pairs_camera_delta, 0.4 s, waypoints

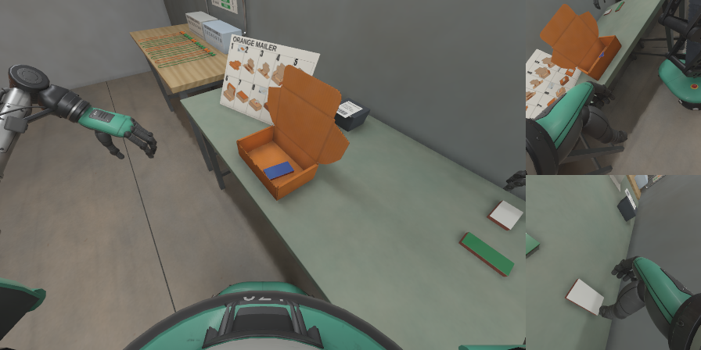R 718 62 468, 24 45 86, -53 -69 50, 70, tips 15 4 125, 21 90 125, 4 90 125, -13 90 121, -28 92 108. L -371 -60 509, 1 62 78, -100 8 -5, 70, tips 14 -4 125, 21 -90 126, 4 -89 126, -13 -90 122, -27 -90 109. Base. Head 0 48. Camera 1339, 0 -61 -79

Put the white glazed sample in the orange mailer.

R: position x=+9 y=+53 z=+45 rotation rx=+0.1 ry=-0.2 rz=-1.2 grip=+1 thumb thumb_x=+0 thumb_y=+0 thumb_z=+0 index index_x=+0 index_y=+0 index_z=+0 ring ring_x=+0 ring_y=-1 ring_z=+0 little little_x=+0 little_y=+0 little_z=+0 | L: position x=+0 y=+0 z=+1 grip=+1 index index_x=+0 index_y=+0 index_z=+0 middle middle_x=+0 middle_y=+0 middle_z=-1 ring ring_x=+0 ring_y=+0 ring_z=+0 little little_x=+0 little_y=-1 little_z=+0 | base forward=+0 left=+0 turn_left=+0.0
